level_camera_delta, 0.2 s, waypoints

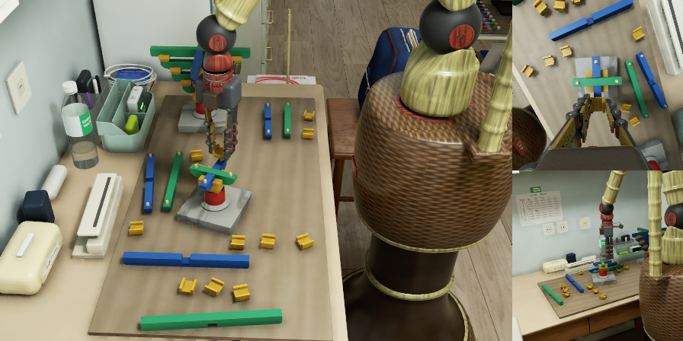R -83 779 1102, -1 100 -1, -93 0 37, 29. Camera 955, 0 61 79, 100 0 0

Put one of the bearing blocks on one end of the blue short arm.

R500504500500500500471
